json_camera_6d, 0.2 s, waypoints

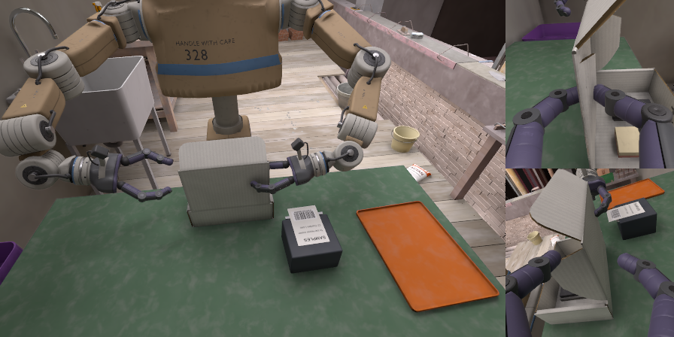R -201 17 594, 94 7 32, 10 86 -49, 57, tips 0 -37 146, 0 36 146. L 4 32 649, -96 26 8, -11 -64 76, 2, tips 0 9 142, 0 -9 142. Base. Camera 615, -5 -75 -66
{"right": {"position": [-0.201, 0.017, 0.594], "rotation": [0.312, -0.497, -0.810, 0.103, 0.865, -0.491], "gripper": 0.057, "thumb": [0.000, -0.037, 0.146], "index": [0.000, 0.036, 0.146]}, "left": {"position": [0.004, 0.032, 0.649], "rotation": [-0.245, -0.719, -0.650, -0.114, -0.645, 0.756], "gripper": 0.002, "thumb": [0.000, 0.009, 0.142], "index": [0.000, -0.009, 0.142]}, "base": [0.000, 0.000, 0.000]}

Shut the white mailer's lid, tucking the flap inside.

{"right": {"position": [-0.192, 0.001, 0.566], "rotation": [0.412, -0.331, -0.849, 0.104, 0.943, -0.316], "gripper": 0.056, "thumb": [0.000, -0.037, 0.146], "index": [0.000, 0.037, 0.146]}, "left": {"position": [0.003, 0.042, 0.660], "rotation": [-0.259, -0.704, -0.661, -0.121, -0.656, 0.745], "gripper": 0.000, "thumb": [0.000, -0.007, 0.134], "index": [0.000, 0.017, 0.128]}, "base": [0.000, 0.000, 0.000]}
